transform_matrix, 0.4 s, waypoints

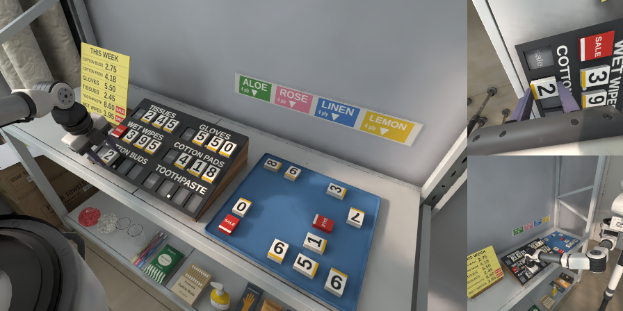R 603 450 55, 26 -8 -96, 96 -2 26, 45. Base. Camera 277 -149 567, 66 36 -66, 50 -87 2
matrix: 0.044 0.965 0.260 0.603 0.996 -0.023 -0.085 0.450 -0.076 0.262 -0.962 0.055; gripper: 0.045
base: 0.000 0.000 0.000

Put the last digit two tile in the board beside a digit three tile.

matrix: 0.037 0.958 0.283 0.606 0.998 -0.022 -0.056 0.452 -0.047 0.285 -0.957 0.047; gripper: 0.039
